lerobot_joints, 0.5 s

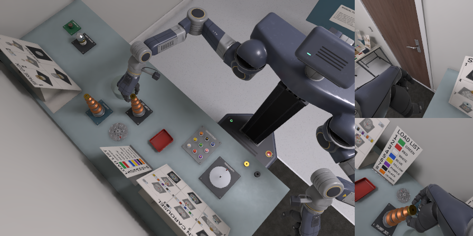R joints 89 88 -79 82 96 -64 -15, 471 -507 213, 0 0 -100, 100 9 0, 17, tips 15 24 124, 15 69 125, 6 43 72, -10 41 63, -22 40 57. L joints 66 94 -57 120 66 -111 106, 443 290 325, 29 -18 -94, -54 -84 0, 32, tips 16 -14 124, 15 -79 125, 6 -43 74, -10 -40 66, -21 -39 59. Torso joints 601. Base. Camera 671 -17 1300, -23 -24 -94, -71 70 0
{"right_j1.pos": 89.4, "right_j2.pos": 87.9, "right_j3.pos": -79.5, "right_j4.pos": 81.7, "right_j5.pos": 95.6, "right_j6.pos": -64.3, "right_j7.pos": -14.9, "right_grip.pos": 18, "right_thumb_x.pos": 14.6, "right_thumb_y.pos": 23.8, "right_thumb_z.pos": 124.1, "right_index_x.pos": 15.1, "right_index_y.pos": 69.4, "right_index_z.pos": 125.5, "right_middle_x.pos": 6.1, "right_middle_y.pos": 43.2, "right_middle_z.pos": 72.2, "right_ring_x.pos": -10.0, "right_ring_y.pos": 40.9, "right_ring_z.pos": 63.0, "right_little_x.pos": -21.6, "right_little_y.pos": 39.9, "right_little_z.pos": 56.8, "left_j1.pos": 65.5, "left_j2.pos": 94.3, "left_j3.pos": -57.5, "left_j4.pos": 120.2, "left_j5.pos": 66.4, "left_j6.pos": -110.6, "left_j7.pos": 106.3, "left_grip.pos": 34, "left_thumb_x.pos": 15.5, "left_thumb_y.pos": -13.8, "left_thumb_z.pos": 124.0, "left_index_x.pos": 14.6, "left_index_y.pos": -79.1, "left_index_z.pos": 125.2, "left_middle_x.pos": 6.0, "left_middle_y.pos": -43.5, "left_middle_z.pos": 74.2, "left_ring_x.pos": -9.8, "left_ring_y.pos": -40.2, "left_ring_z.pos": 66.1, "left_little_x.pos": -21.3, "left_little_y.pos": -38.7, "left_little_z.pos": 59.4, "t1.pos": 601.2, "forward.pos": 0.0, "left.pos": 0.0, "turn_left.pos": 0.0}

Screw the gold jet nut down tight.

{"right_j1.pos": 71.9, "right_j2.pos": 88.2, "right_j3.pos": -74.5, "right_j4.pos": 47.1, "right_j5.pos": 115.5, "right_j6.pos": -96.5, "right_j7.pos": -81.8, "right_grip.pos": 19, "right_thumb_x.pos": 14.8, "right_thumb_y.pos": 23.6, "right_thumb_z.pos": 124.1, "right_index_x.pos": 15.0, "right_index_y.pos": 70.0, "right_index_z.pos": 125.3, "right_middle_x.pos": 6.1, "right_middle_y.pos": 43.2, "right_middle_z.pos": 74.2, "right_ring_x.pos": -10.0, "right_ring_y.pos": 40.9, "right_ring_z.pos": 65.0, "right_little_x.pos": -20.9, "right_little_y.pos": 39.9, "right_little_z.pos": 58.9, "left_j1.pos": 65.5, "left_j2.pos": 94.4, "left_j3.pos": -57.2, "left_j4.pos": 120.1, "left_j5.pos": 66.6, "left_j6.pos": -110.8, "left_j7.pos": 106.2, "left_grip.pos": 34, "left_thumb_x.pos": 15.6, "left_thumb_y.pos": -13.9, "left_thumb_z.pos": 124.0, "left_index_x.pos": 14.6, "left_index_y.pos": -79.2, "left_index_z.pos": 125.2, "left_middle_x.pos": 6.2, "left_middle_y.pos": -43.3, "left_middle_z.pos": 73.7, "left_ring_x.pos": -9.8, "left_ring_y.pos": -40.2, "left_ring_z.pos": 65.9, "left_little_x.pos": -20.6, "left_little_y.pos": -39.0, "left_little_z.pos": 59.3, "t1.pos": 599.5, "forward.pos": 0.0, "left.pos": 0.0, "turn_left.pos": 0.0}
